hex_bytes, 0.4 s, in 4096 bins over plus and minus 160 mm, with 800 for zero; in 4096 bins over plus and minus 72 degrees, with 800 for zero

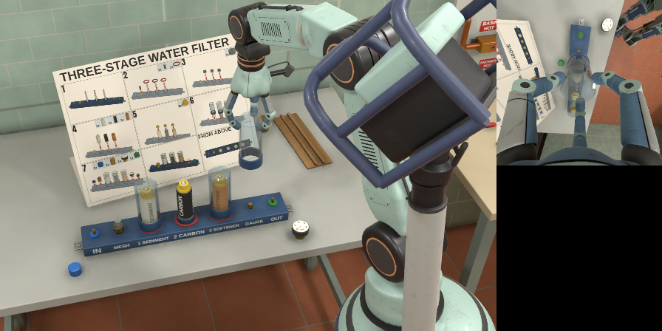R 13 954 1266, 1 100 0, -17 0 -99, 48, tips 0 -32 146, 26 15 146, -28 18 146. Base. Camera 1266, 0 65 76, 100 -1 0

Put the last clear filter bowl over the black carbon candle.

37C9DA77E8007F74CEC4380080080081E80480A7FC7E97FB800800800
